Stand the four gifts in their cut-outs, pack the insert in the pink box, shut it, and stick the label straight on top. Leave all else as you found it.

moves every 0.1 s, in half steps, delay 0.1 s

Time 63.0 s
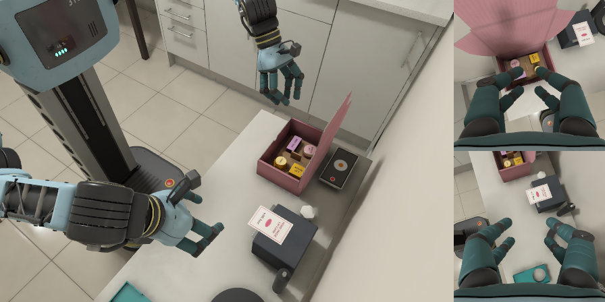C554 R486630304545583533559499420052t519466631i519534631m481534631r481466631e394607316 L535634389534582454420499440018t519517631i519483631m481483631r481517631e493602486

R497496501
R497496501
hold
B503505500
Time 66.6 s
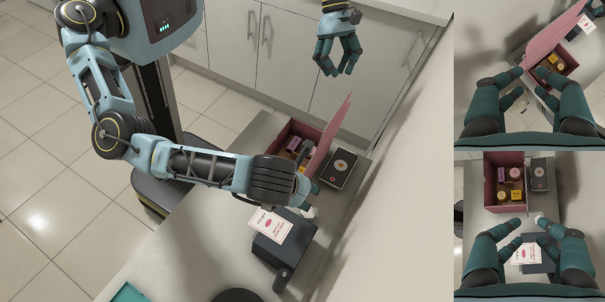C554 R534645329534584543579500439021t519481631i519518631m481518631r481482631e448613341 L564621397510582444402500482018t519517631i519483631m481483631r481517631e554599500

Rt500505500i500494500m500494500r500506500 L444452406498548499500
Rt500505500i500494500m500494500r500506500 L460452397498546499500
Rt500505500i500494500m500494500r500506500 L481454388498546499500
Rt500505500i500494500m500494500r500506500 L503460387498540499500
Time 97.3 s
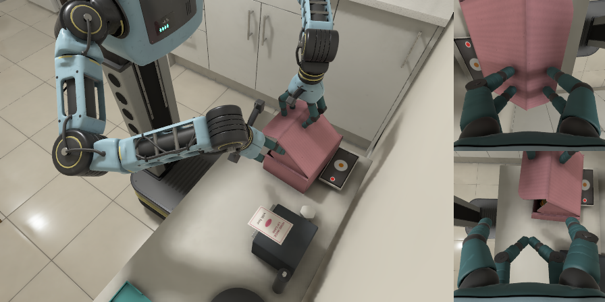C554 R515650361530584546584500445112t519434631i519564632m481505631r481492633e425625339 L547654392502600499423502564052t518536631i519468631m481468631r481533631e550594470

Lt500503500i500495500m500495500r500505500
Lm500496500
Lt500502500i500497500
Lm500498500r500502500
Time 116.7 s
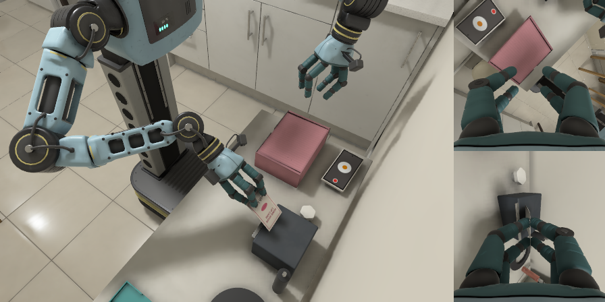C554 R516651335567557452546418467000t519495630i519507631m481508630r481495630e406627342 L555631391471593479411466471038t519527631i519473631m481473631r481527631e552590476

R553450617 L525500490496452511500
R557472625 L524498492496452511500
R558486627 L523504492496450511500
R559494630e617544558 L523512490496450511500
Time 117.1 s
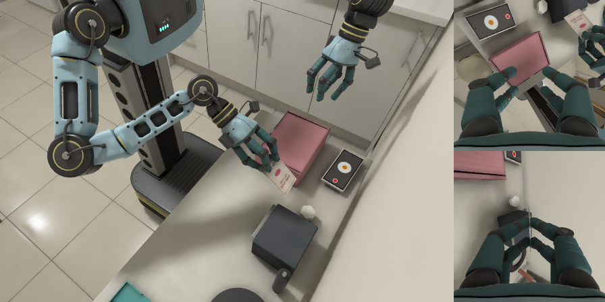C554 R524645352567557453547418467000t519495630i519507631m481508630r481495630e424636348 L559631389472591470422460451038t519527631i519473631m481473631r481527631e553591479

R559500630e613534563 L523530490496450511500
R559508630501498498500e604526568 L523552490496450511500
R556520622e590522571 L521574491496452509500
R549530611 L521594491496456509500
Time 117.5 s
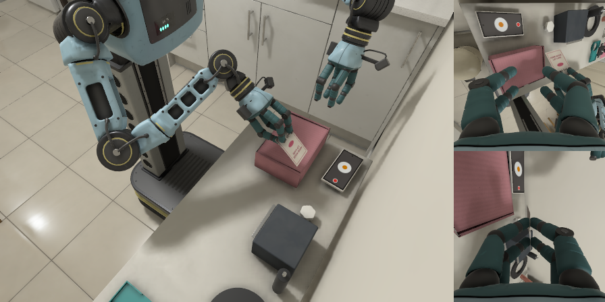C554 R535646373567557453547418467000t519495630i519507631m481508630r481495630e441642358 L563636387475589461442454432038t519527631i519473631m481473631r481527631e553595481

R538538590 L517594494497462507500
R524542559500498500500 L513584494498470506500e496534505
R513538533 L506558496499478504500e497522503
R503528514 L501532498e498512499
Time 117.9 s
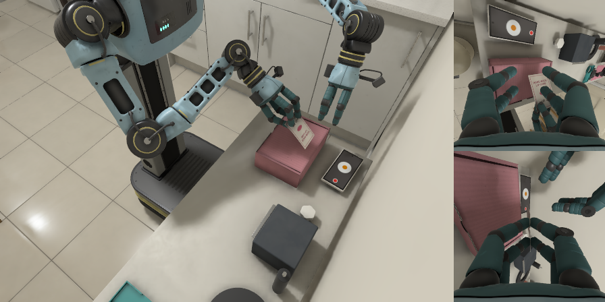C554 R541652386567557453547418467000t519495630i519507631m481508630r481495630e448644366 L566651385480587455460451423038t519527631i519473631m481473631r481527631e553601483

R498516506 L498512499e499502502
R497508501
hold
Ri500484492r500507497
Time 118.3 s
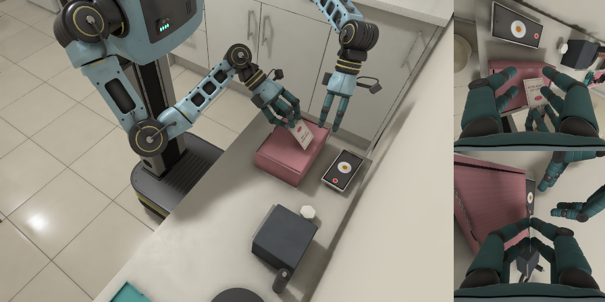C554 R542655388567557453547418467000t519495630i519507631m481508630r481495630e448645367 L566654385481587454463451421038t519527631i519473631m481473631r481527631e553601483

hold
hold
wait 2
R496498499 L498498499
hold
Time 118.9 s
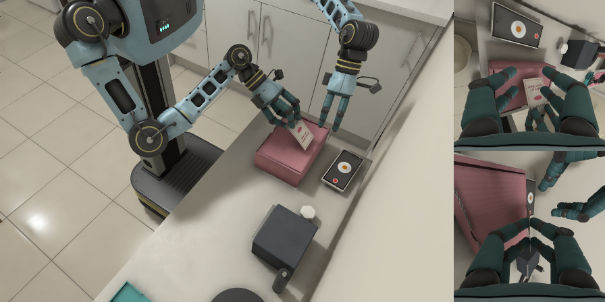C554 R542655387567557453547418467000t519495630i519507631m481507630r481495630e448645367 L566654385481587454463451421038t519527631i519473631m481473631r481527631e553601483

hold
L496498499
hold
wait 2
R497514503506500502500 L487504491
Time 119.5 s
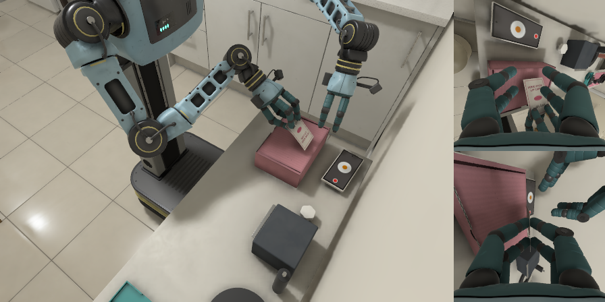C554 R542655387567557453547418467000t519495630i519507631m481507630r481495630e447645367 L566654385481587454463451421038t519527631i519473631m481473631r481527631e553601483

R496530505510502506500 L471508480498500499500
R493538506516502515500 L455516468
R491538507520502525500 L445520459
R489532506521500529500 L440526455
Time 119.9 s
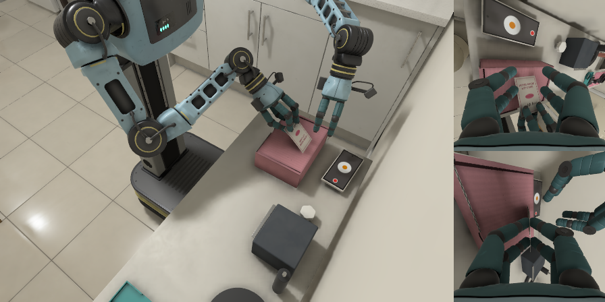C554 R541661388563565457552424461000t519495630i519507631m481507630r481495630e447646368 L561656380481587454463450422038t519527631i519473631m481473631r481527631e552602480

R492526505521500529500 L441532458
R494514504514500520500 L453542471
L469548486
L484548498
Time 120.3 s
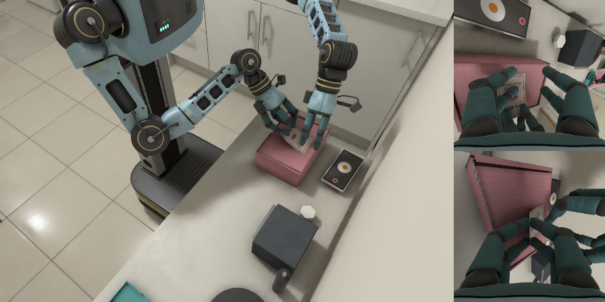C554 R540664389554576464561435454000t519495630i519507631m481507630r481495630e449646370 L553662375481587454463450422038t519527631i519473631m481473631r481527631e550605475

L492542503
L497526503
L497518501m500497500
Lm500494501
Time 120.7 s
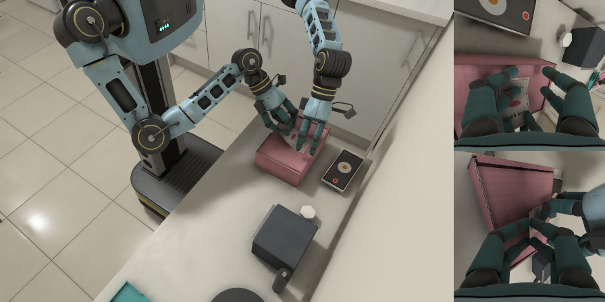C554 R540664389553576464561436454000t519495630i519507631m481507630r481495630e449646370 L553666375482587454463450422035t519527631i519476630m481478630r481527631e550607475

Li500495502m500492502
hold
Li500493502m500491502
Rt499500500i500502500m500502500r500501500 Li500492503m500490503
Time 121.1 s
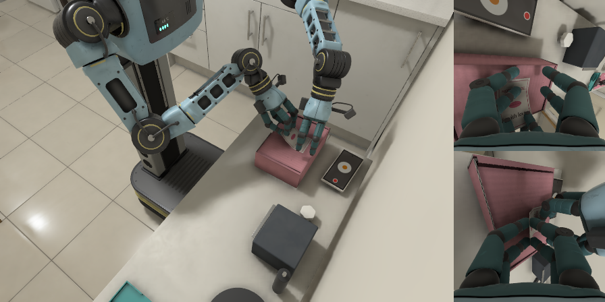C554 R540664389553576464561436454000t519495630i519507631m481507630r481495630e449646370 L553666375482587454463451421034t519527631i519477630m481478629r481527631e550607475

Rt499500500r500501500 Li500491503m500489503
Rt500501500i500502500m500502500r500500499 Li500491503m500488503
R499500497t501500500i500502500m500502500r500500499 Li500490503m500487503
Ri500502500m500502500 Li500490503
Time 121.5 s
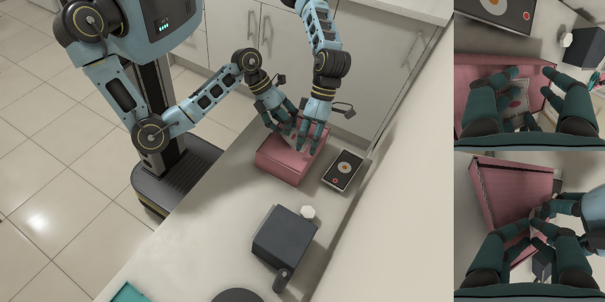C554 R540664389553576464561436454000t518495631i519510631m481510630r481495630e449646370 L552666375482587454463451422035t519527631i519476630m481477630r481527631e550607475

Ri500502500r500501500 Li500489503m500486503
L496516499499500502500m500486502
L496516499i500489502m500485502
Li500488502m500485502
